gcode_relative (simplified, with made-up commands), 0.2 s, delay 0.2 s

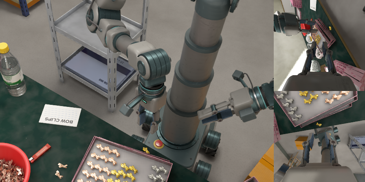R 339 -57 134, 13 6 -99, -34 -94 -10, 36. L 288 90 190, 38 -76 -53, -25 47 -85, 19. Camera 866 80 936, -60 -20 -77, -38 92 6

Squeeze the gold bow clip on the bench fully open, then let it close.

T1 G91 G1 X-0.6 Y0.2 Z-7.7 A-0.6 B1.5 C-0.7 S35.9
T2 G91 G1 X0.0 Y-0.2 Z0.0
